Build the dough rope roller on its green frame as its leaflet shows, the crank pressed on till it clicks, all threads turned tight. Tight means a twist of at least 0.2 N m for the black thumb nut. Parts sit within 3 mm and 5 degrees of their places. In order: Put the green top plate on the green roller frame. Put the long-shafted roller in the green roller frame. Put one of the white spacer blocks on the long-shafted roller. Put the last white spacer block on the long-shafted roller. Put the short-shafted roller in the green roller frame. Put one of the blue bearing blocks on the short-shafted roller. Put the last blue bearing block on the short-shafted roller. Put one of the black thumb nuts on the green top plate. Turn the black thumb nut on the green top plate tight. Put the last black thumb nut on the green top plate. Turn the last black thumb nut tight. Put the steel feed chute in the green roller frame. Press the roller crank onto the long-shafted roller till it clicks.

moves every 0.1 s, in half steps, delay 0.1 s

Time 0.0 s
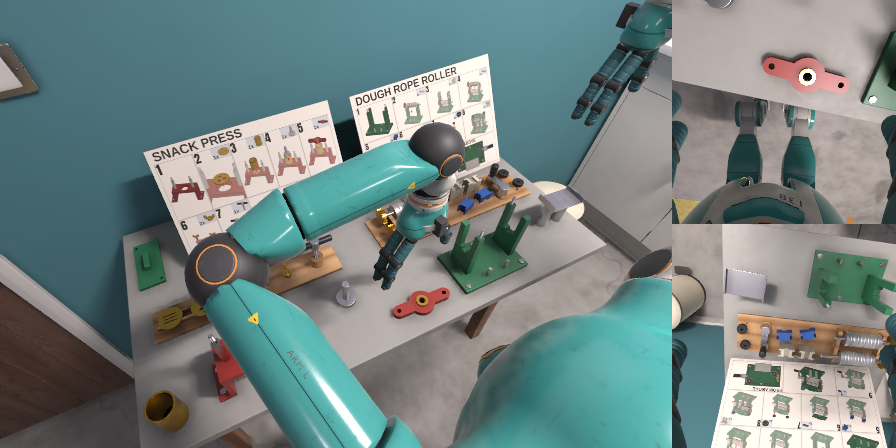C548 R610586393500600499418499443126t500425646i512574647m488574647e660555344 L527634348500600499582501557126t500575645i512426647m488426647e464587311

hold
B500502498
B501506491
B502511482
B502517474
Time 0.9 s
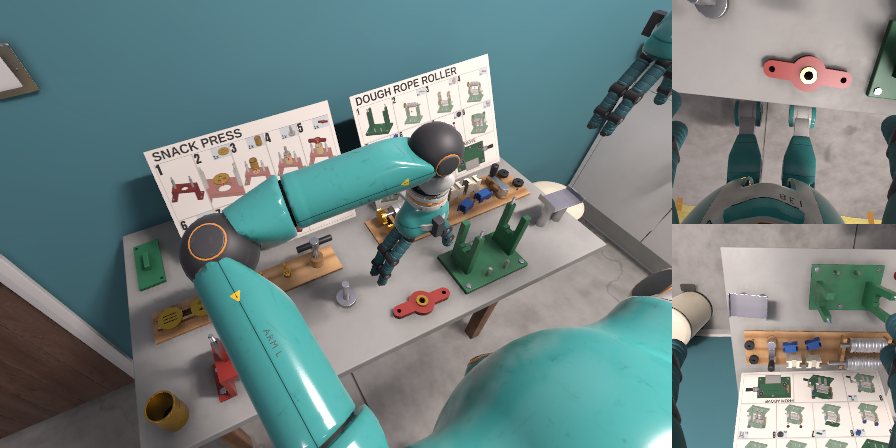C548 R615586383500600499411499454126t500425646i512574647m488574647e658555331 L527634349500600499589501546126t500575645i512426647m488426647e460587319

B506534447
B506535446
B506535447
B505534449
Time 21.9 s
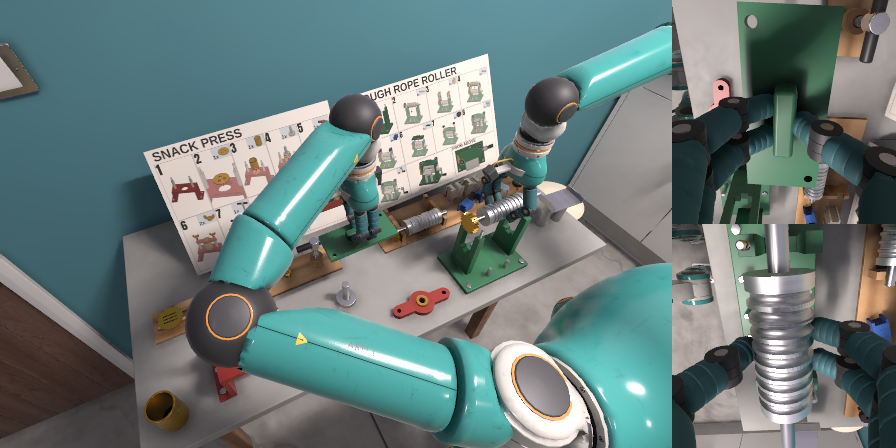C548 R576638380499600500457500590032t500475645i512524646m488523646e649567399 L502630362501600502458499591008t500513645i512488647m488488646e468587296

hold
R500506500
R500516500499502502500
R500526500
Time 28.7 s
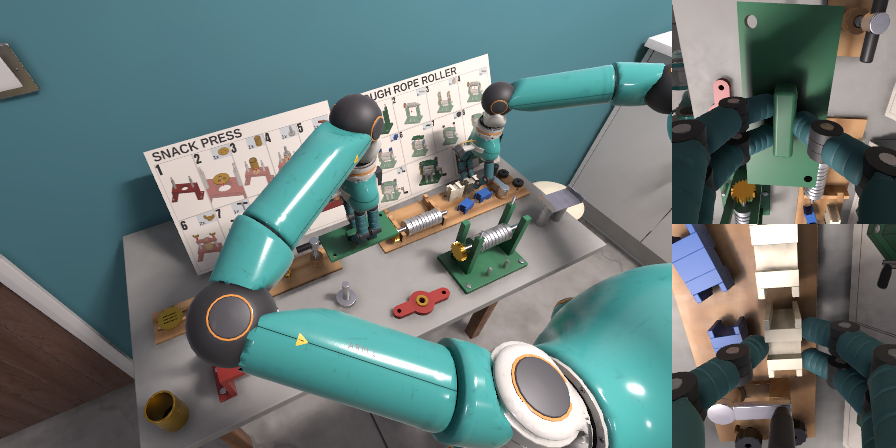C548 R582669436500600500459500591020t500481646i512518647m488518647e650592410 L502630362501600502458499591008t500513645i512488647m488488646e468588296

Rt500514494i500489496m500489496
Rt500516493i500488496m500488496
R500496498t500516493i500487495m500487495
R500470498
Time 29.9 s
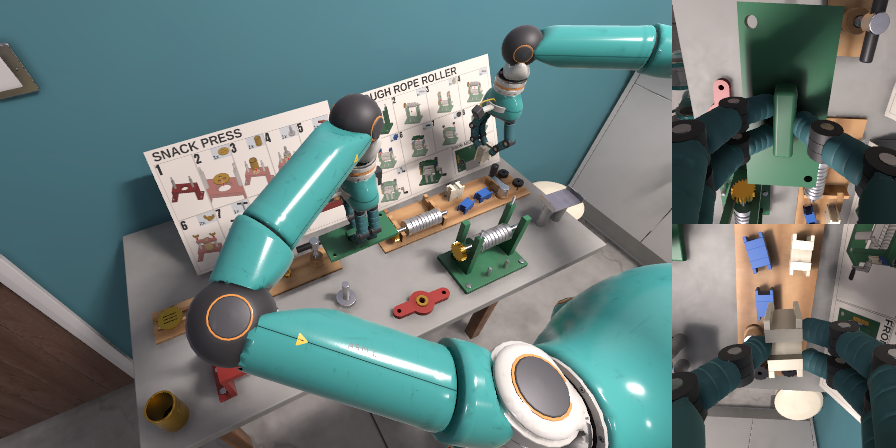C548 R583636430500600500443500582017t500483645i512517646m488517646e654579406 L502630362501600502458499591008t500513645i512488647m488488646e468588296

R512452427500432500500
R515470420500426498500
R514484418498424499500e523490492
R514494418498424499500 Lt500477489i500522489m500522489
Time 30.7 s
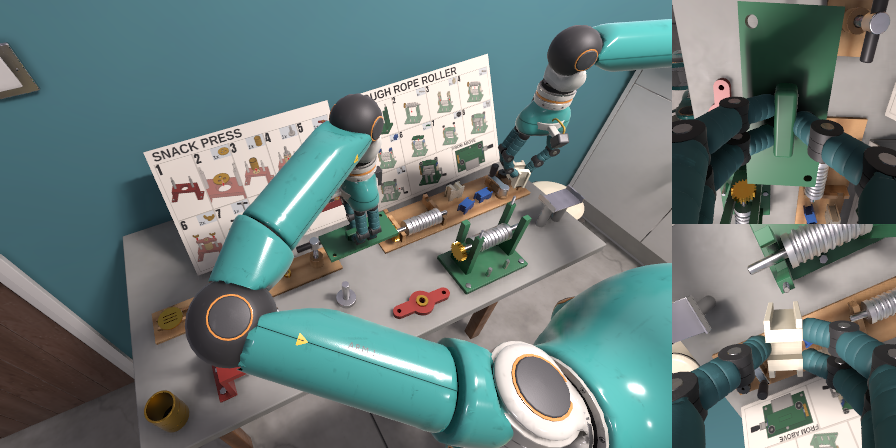C548 R588627396500600499401500487017t500483645i512517646m488517646e663574402 L502630362501600502458499591008t500513645i512488646m488488646e468587296

R509528446498452499500
R505538470498472500500
R502538491
R500524500
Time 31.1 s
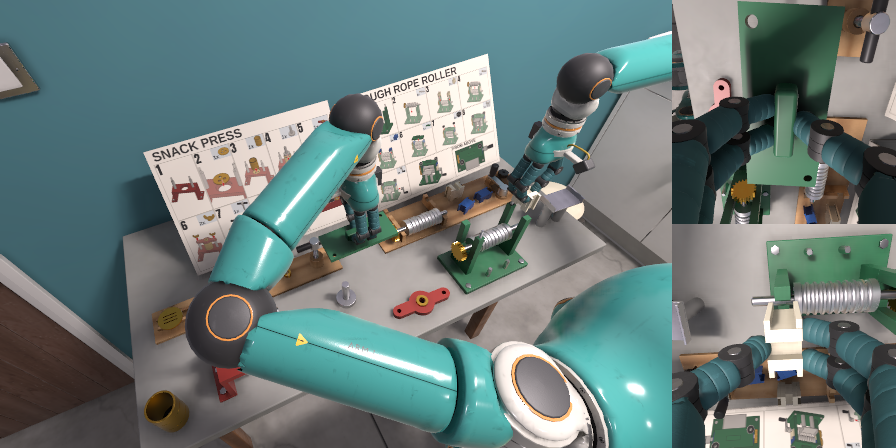C548 R590633386500600499409500458017t500483645i512517646m488517646e663576403 L502630362501600502458499591008t500513645i512488646m488489646e468588296

hold
hold
hold
R500508502500500498500e498496499
R500520502
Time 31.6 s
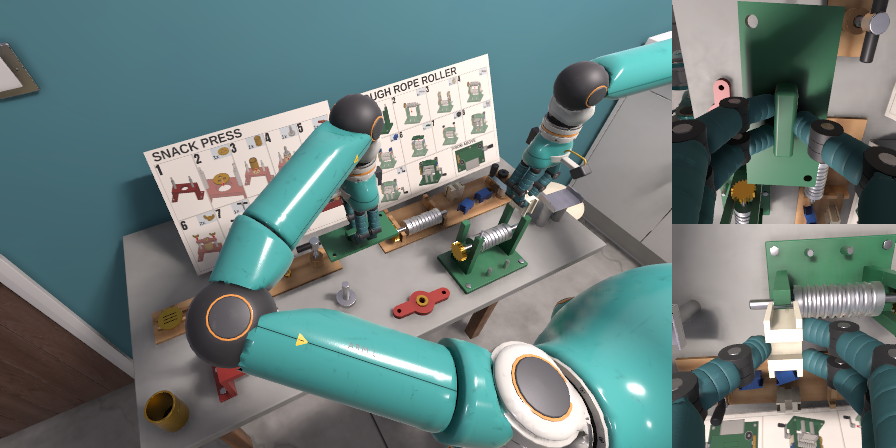C548 R590635386500600499409499458017t500483645i512517646m488517646e663577404 L502630362501600502458499591008t500513645i512488646m488489646e468587296

R500534500
R500544500
R500552500
R500552500
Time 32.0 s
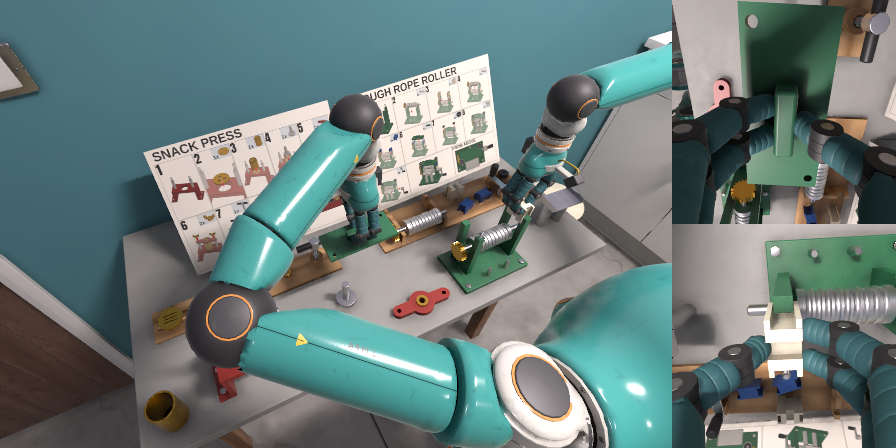C548 R590642386501600498409500458017t500483645i512517646m488517646e662579405 L502630362501600502458499591008t500513645i512488646m488489646e468588296

R500544500
R500530500
R500516500
hold
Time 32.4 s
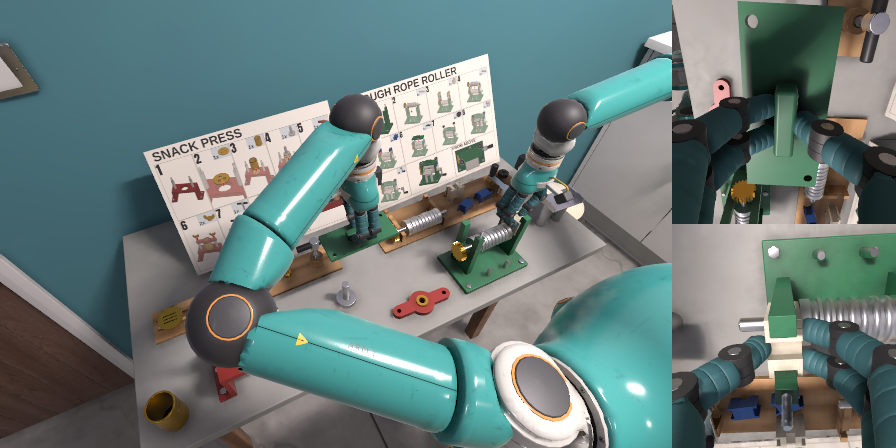C548 R590651386501600498409500458017t500483645i512517646m488517646e661584407 L502630362501600502458499591008t500513645i512488646m488489646e468588296

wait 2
Rt500508497i500493498m500493498
Rt500500499i500499500m500499500
Rt500499500i500502500m500502500
Rt500498500i500503500m500503500
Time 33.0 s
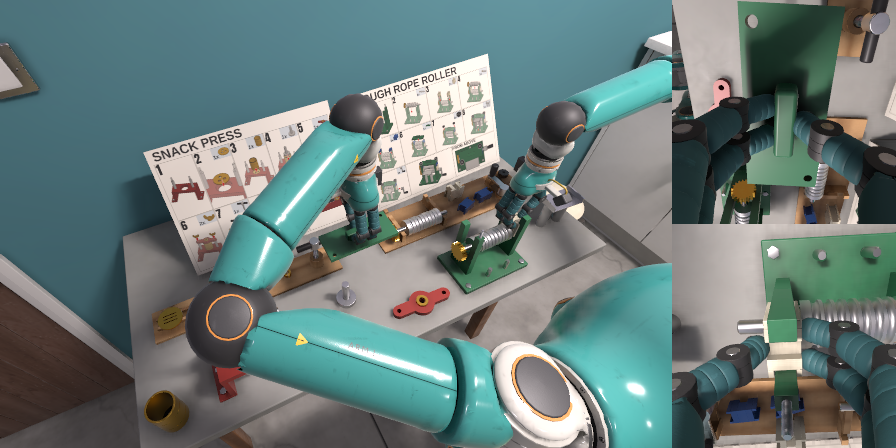C548 R590652386501600499409500458020t500481645i512518646m488518647e661584407 L502630362501600502458499591008t500513645i512488646m488489646e468587296

Rt500497500i500504500m500504500
Rt500493500i500506500m500506500
Rt500494500i500504500
Ri500503500m500503500
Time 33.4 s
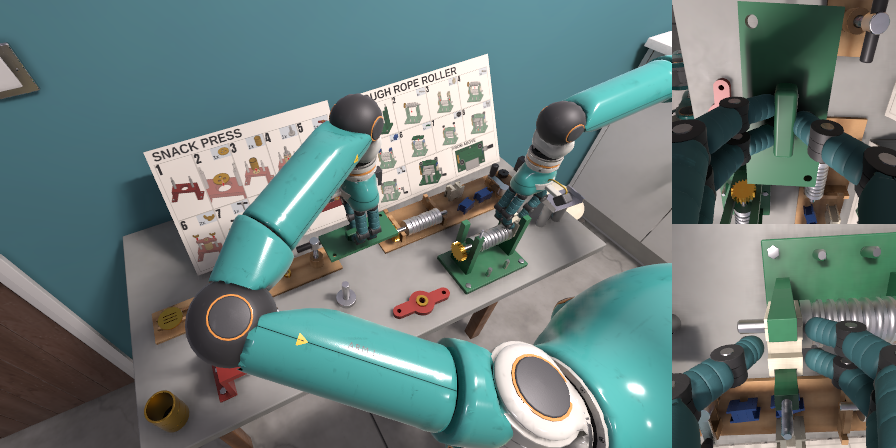C548 R590652386501600499409500458029t500476645i512523647m488523647e661584407 L502630362501600502458499591008t500513645i512488646m488489646e468587296

hold
hold
R500484500
R500454500e505472488
R499428502502504500500
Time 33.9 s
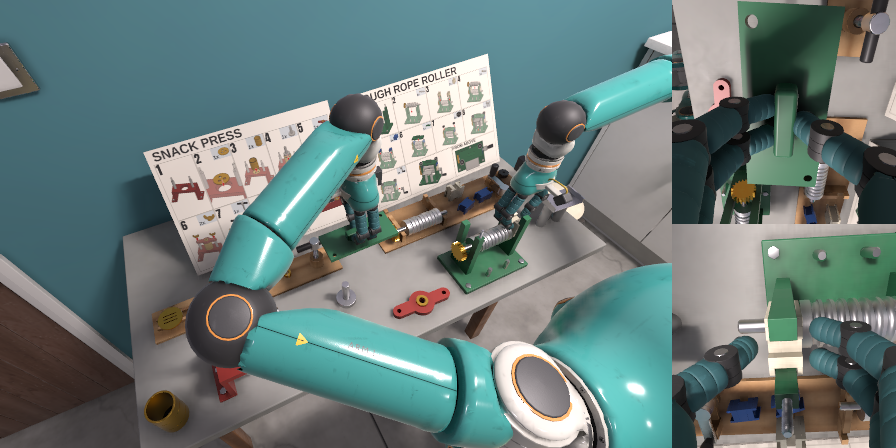C548 R590651386501600498409500458034t500474645i512525647m488525647e661583407 L502630362501600502458499591008t500513645i512488646m488489646e468588296

R498416507502510500500
R490422525500528500500
R477442549498552500500
R467466564500568500500e476484496
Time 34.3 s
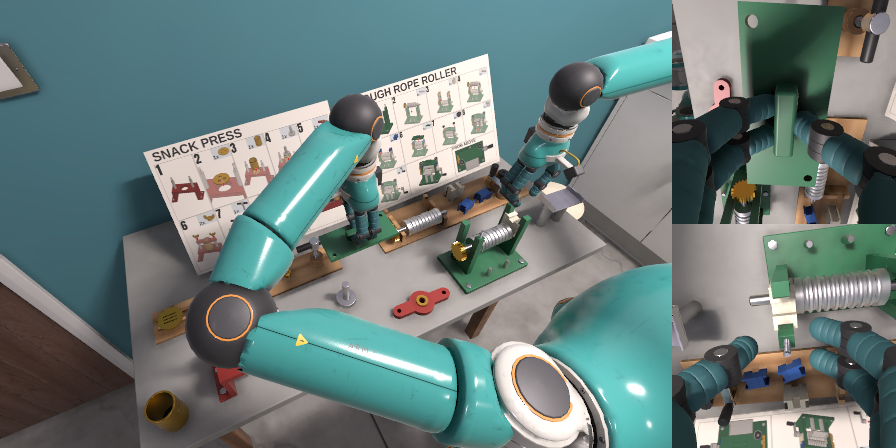C548 R589634389500600499405500468034t500474645i512525647m488525647e662576403 L502630362501600502458499591008t500513645i512488646m488489646e468588296

R464486571500574498500e470488497
R465496573500576500500e469494500
R465500573502578500500e466500503 Lt500476487i500521490m500521489
R465502573502578501500e461500502
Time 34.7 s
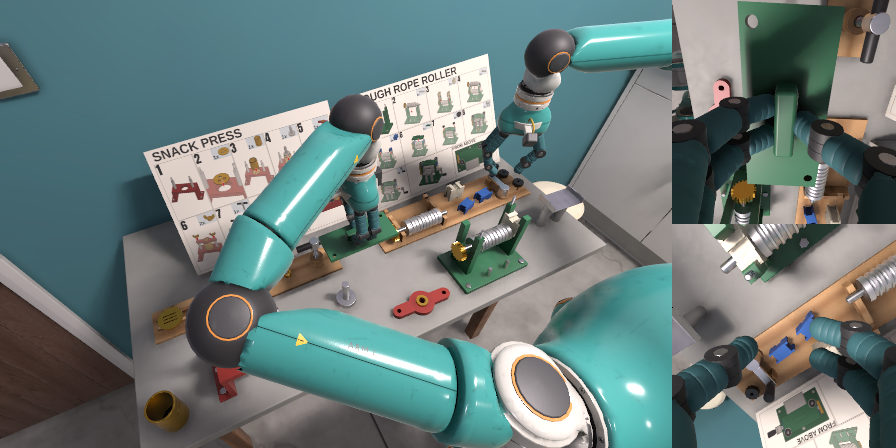C548 R581630404501600498402501522034t500474645i512525647m488525647e656574403 L502630362501600502458499591008t500513645i512488646m488489646e468588296

R465510573502576501500e459504502
R464524571502574501500e458510505
R467544566502570500500e454520508
R475566554500558500500e468530510
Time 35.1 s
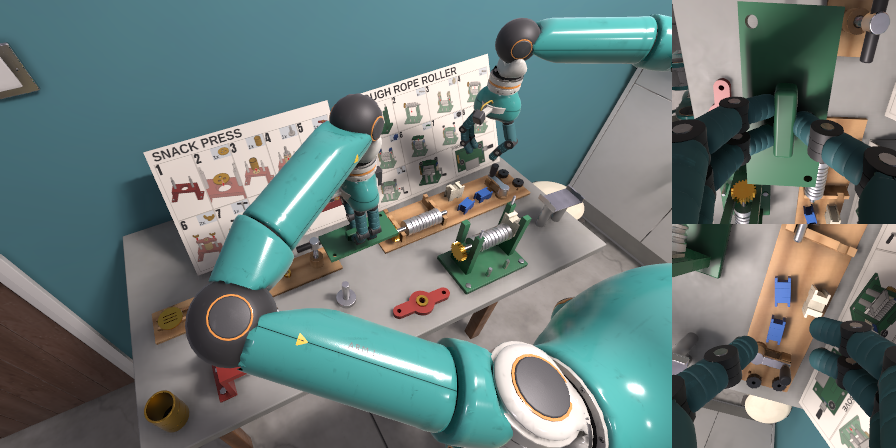C548 R574632420500600499431501572034t500474645i512525647m488525647e647575404 L502630362501600502458499591008t500513645i512488646m488488646e468587296

R483582537500540502500e480532511
R489582521502522501500e490532511
R496576509
R499554502
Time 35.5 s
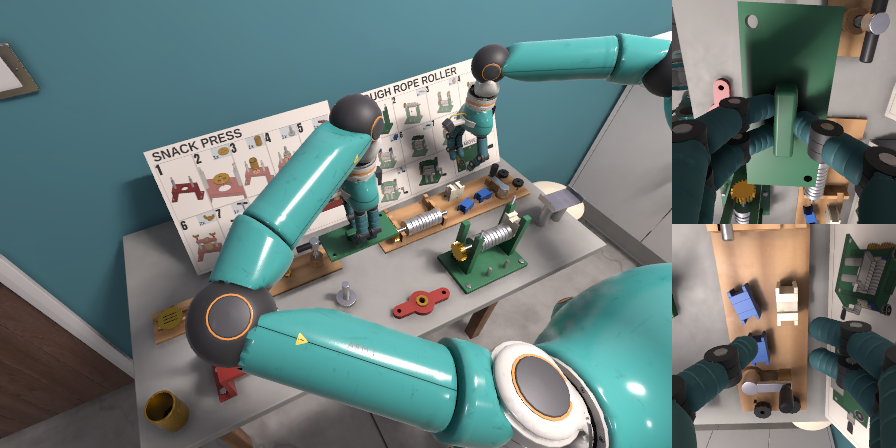C548 R570648429500600499458501591034t500474645i512525647m488525647e641582406 L502630362501600502458499591008t500513645i512488646m488488646e468587296

R500524500500500502500
hold
hold
hold
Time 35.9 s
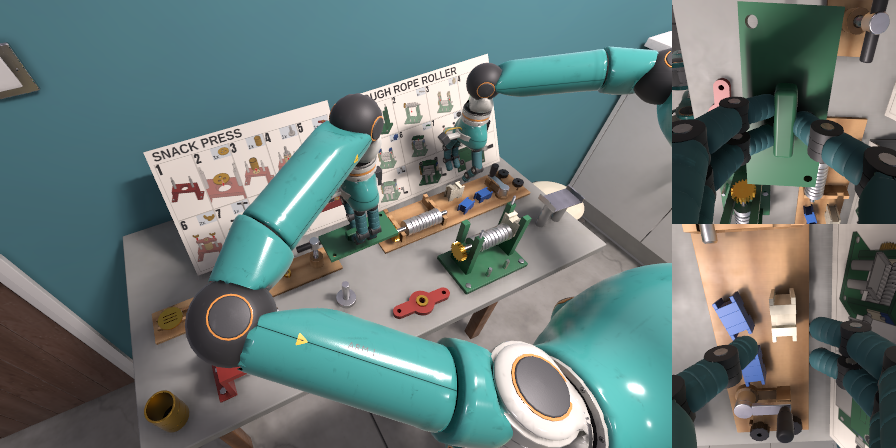C548 R569656430500600500458500591034t500474645i512525647m488525647e641585408 L502630362501600502458499591008t500513645i512488646m488488646e468587296

R500522500
R502544501500500498500
R502552501
R500546500
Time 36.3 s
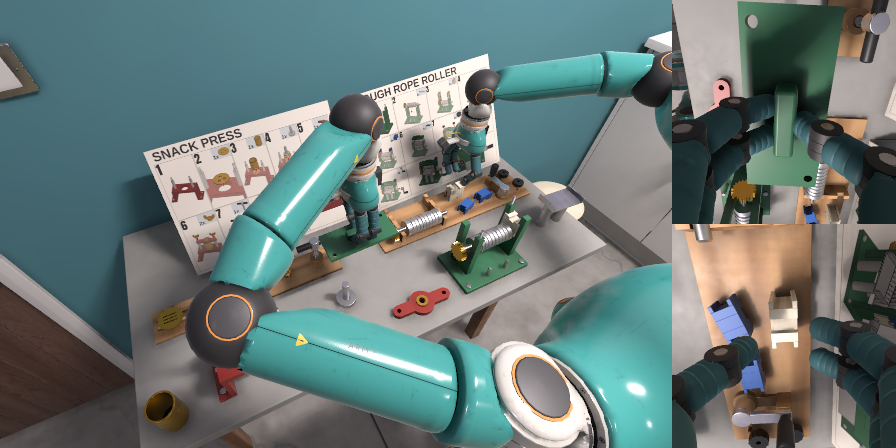C548 R570660430500600500458500591034t500474645i512525647m488525647e640588408 L502630362501600502458499591008t500513645i512488646m488488646e468587296

R500540498e497514503
R500530500e498506500
R500516500
hold
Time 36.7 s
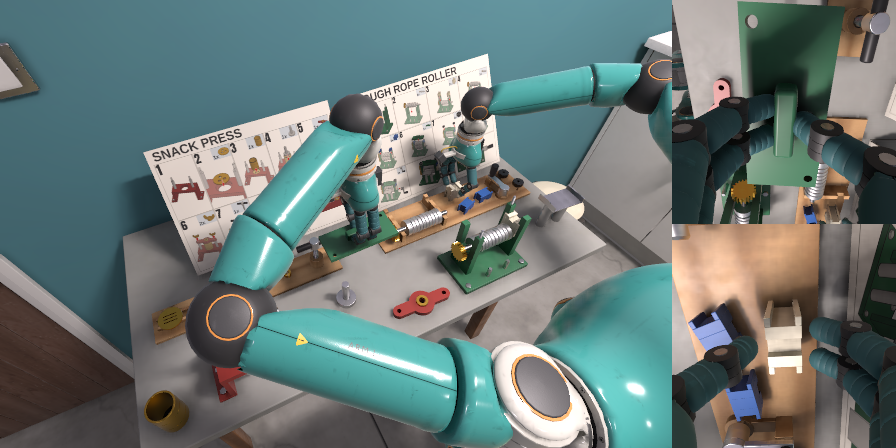C548 R570669430500600500458501591034t500474645i512525647m488525647e639591409 L502630362501600502458499591008t500513645i512488646m488488646e468588296

hold
hold
Rt500505500i500495500m500495500
hold
Rt500505500i500495500m500495500
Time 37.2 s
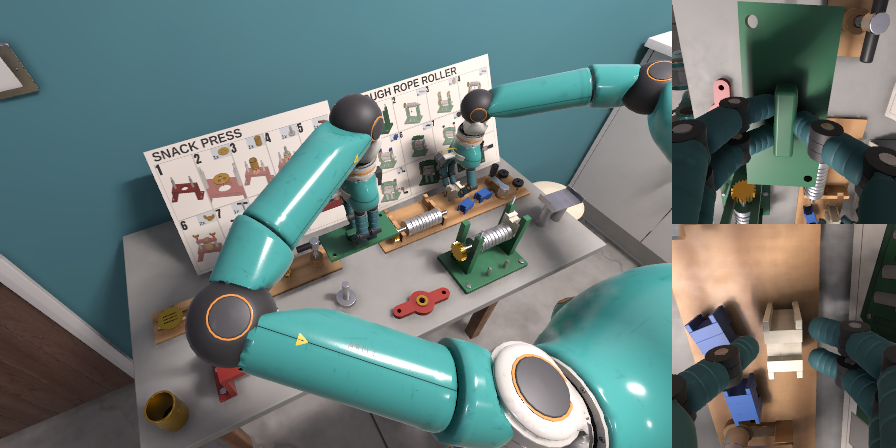C548 R570670430500600500458500591030t500476645i512523647m488523647e639591409 L502630362501600502458499591008t500513645i512488646m488488646e468587296

Rt500505500i500495500m500495500
Rt500505500i500495500m500495500
Rt500505500i500495500m500495500
Rt500502499i500498499m500498499
Rt500508496i500494497m500493497
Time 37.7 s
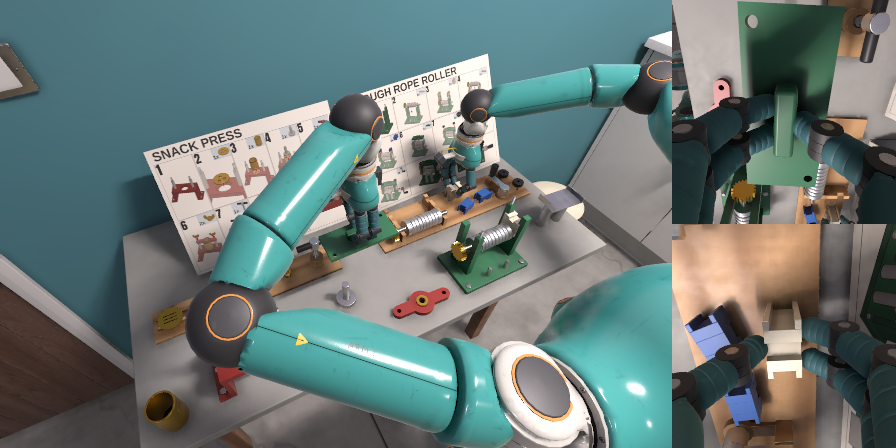C548 R570670430500600500458500591020t500481646i512518647m488518647e639591409 L502630362501600502458499591008t500513645i512488646m488488646e468587296

Rt500514494i500489496m500489496
Rt500516493i500488495m500488495
R500484500i500488496
R500454500
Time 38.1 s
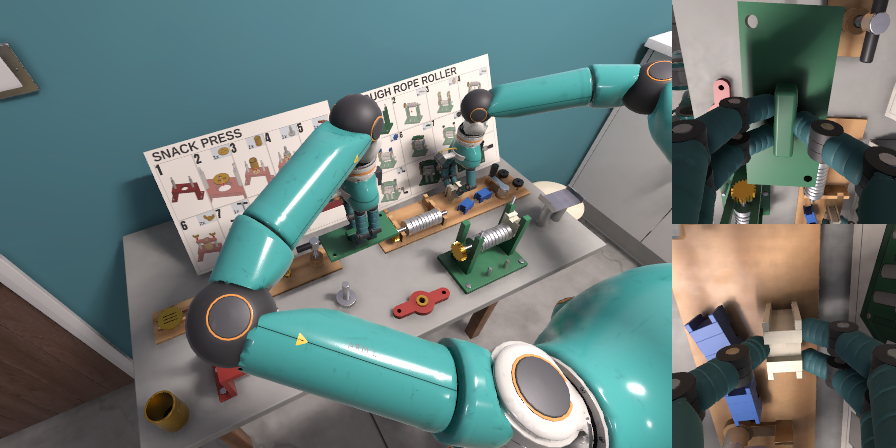C548 R570670430501600500458501591018t500482645i512517646m488517646e639591409 L502630362501600502458499591008t500513645i512488646m488488646e468587296

R500428498
R501418496500498500500t500515494
R500412492500494500500
R498410484500488500500e502458485
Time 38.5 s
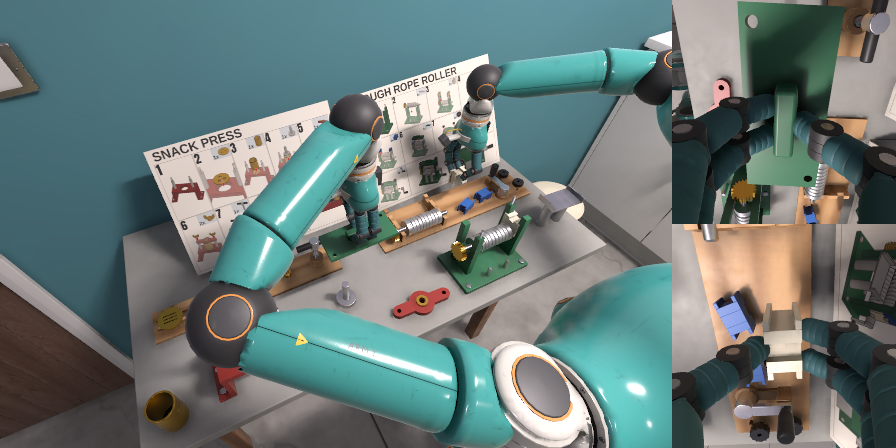C548 R570654429500600500457500590018t500482645i512517646m488517646e641586408 L502630362501600502458499591008t500513645i512488646m488488646e468587296

R497412472500478500500e501452481
R495418456500466500500
R495428439500452498500
R493442423500438498500
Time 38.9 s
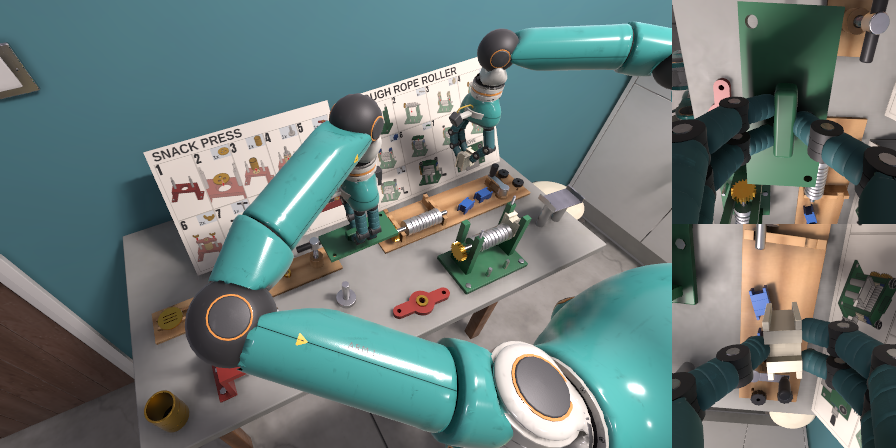C548 R569635422500600500439500579018t500482645i512517646m488517646e642576404 L502630362501600502458499591008t500513645i512488646m488488646e468587296

R490460414500430500500
R489476408500426500500e496484491
R488488406500426498500e485488491
R488496406500426498500e482494494
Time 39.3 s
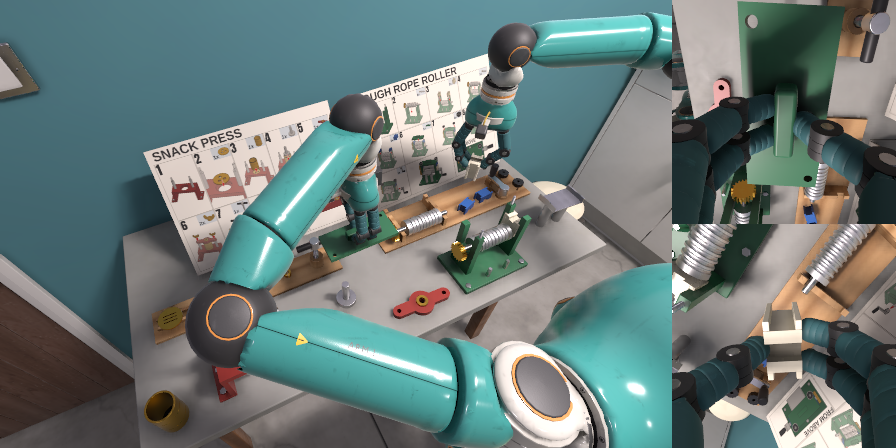C548 R566627403500600500407500537018t500482645i512517646m488517646e642572402 L502630362501600502458499591008t500513645i512488646m488488646e468587296

R488500406498424500500e478498495
R490500405498424500500e476498494
R492510413500430498500e470502495
R492522430500442500500e471510499
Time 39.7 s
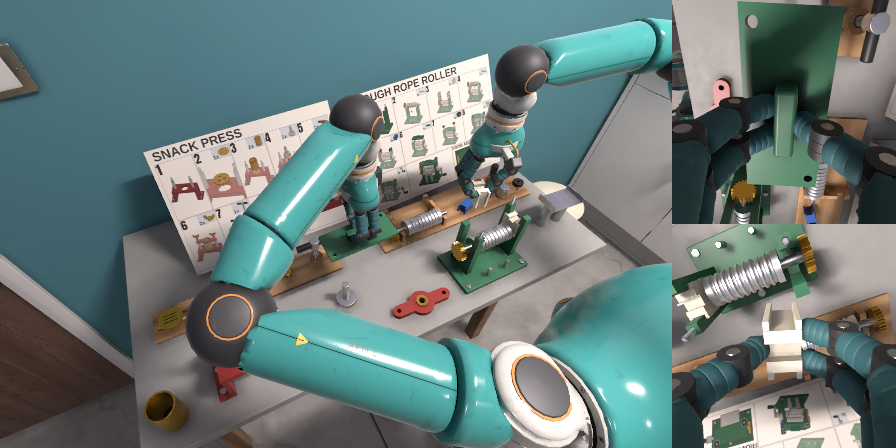C548 R564627382500600500402500481018t500482645i512517646m488517646e637571401 L502630362501600502458499591008t500513645i512488646m488488646e468588296

R494534452498462500500e478516504
R497540480498484500500e487518505
R499532496e495512505
hold
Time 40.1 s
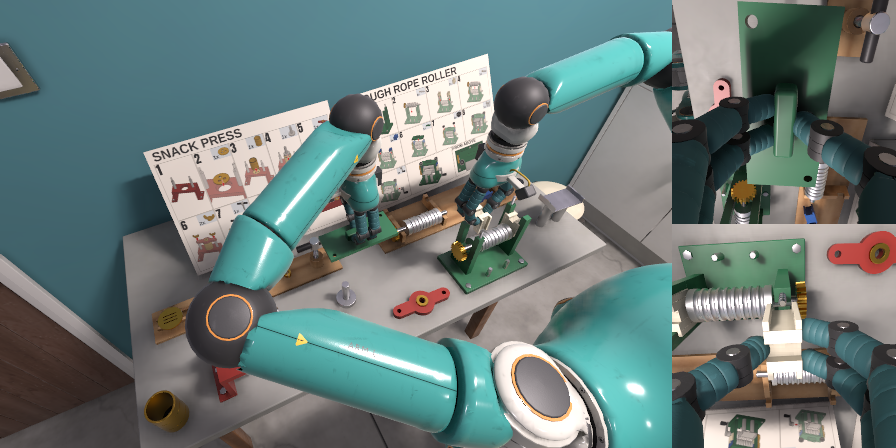C548 R562634374500600500409500458018t500482645i512517646m488517646e632574401 L502630362501600502458499591008t500513645i512488646m488488646e468588296

hold
hold
hold
R499508502498500500500
R499516504
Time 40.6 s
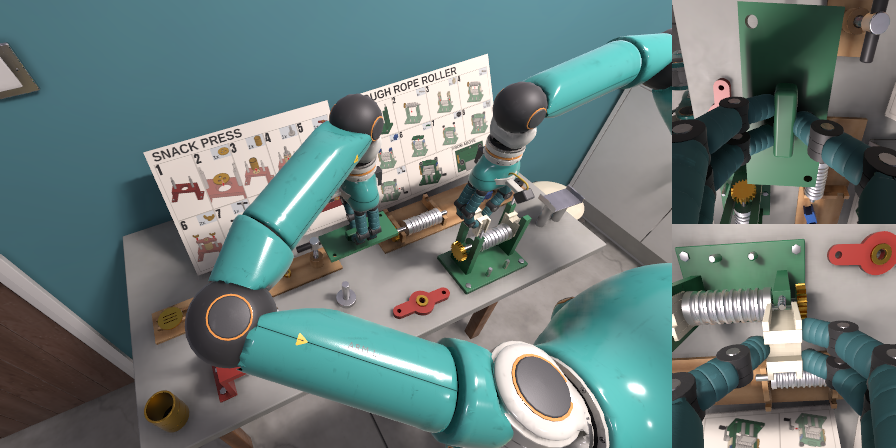C548 R562635373500600500409500459018t500482645i512517646m488517646e632574401 L502630362501600502458499591008t500513645i512488646m488488646e468587296

R500524502
R500528500500498500500
R500536500
R500542500
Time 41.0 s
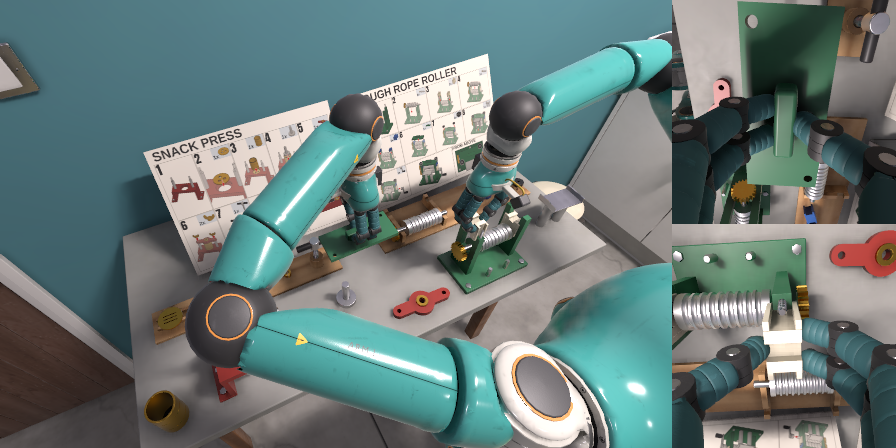C548 R562640374500600499409500458018t500482645i512517646m488517646e632577403 L502630362501600502458499591008t500513645i512488646m488488646e468587296

R500544500
R500544500
R500534500e497510503
R500524500
